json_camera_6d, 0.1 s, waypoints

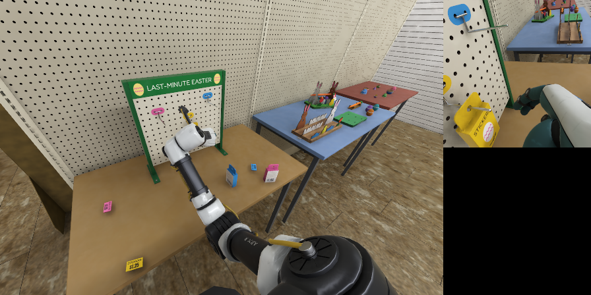R -99 -39 735, -42 21 88, 83 -31 47, 71, tips 15 4 125, 24 90 125, 7 90 125, -10 40 66, -22 39 60. Base. Head -41 35. Camera 1438, 3 -79 -61
{"arm": {"position": [-0.099, -0.039, 0.735], "rotation": [-0.367, -0.929, 0.041, 0.828, -0.307, 0.469], "gripper": 0.071, "thumb": [0.015, 0.004, 0.125], "index": [0.024, 0.090, 0.125], "middle": [0.007, 0.090, 0.125], "ring": [-0.010, 0.040, 0.066], "little": [-0.022, 0.039, 0.060]}, "base": [0.000, 0.000, 0.000], "head": [-0.710, 0.611]}

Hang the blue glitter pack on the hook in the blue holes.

{"arm": {"position": [-0.098, -0.039, 0.735], "rotation": [-0.367, -0.929, 0.036, 0.833, -0.311, 0.456], "gripper": 0.071, "thumb": [0.015, 0.004, 0.125], "index": [0.024, 0.091, 0.125], "middle": [0.007, 0.091, 0.125], "ring": [-0.010, 0.040, 0.065], "little": [-0.022, 0.039, 0.060]}, "base": [-0.007, -0.012, 0.010], "head": [-0.707, 0.612]}
